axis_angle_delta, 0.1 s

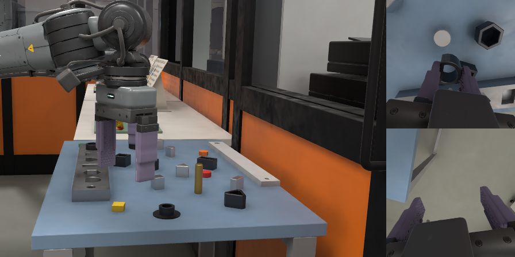R 330 -377 152, 0 0 -100, 51 -86 0, 94. L 395 242 72, 0 0 -100, -35 -94 -1, 34. Base. Camera 290 -1086 333, 20 97 -17, 98 -19 3

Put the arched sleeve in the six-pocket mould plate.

right position: 0.0 0.0 0.0
left position: -1.8 -3.9 0.0; rotation: 0.00 0.00 1.00 17.0; gripper: 2.4
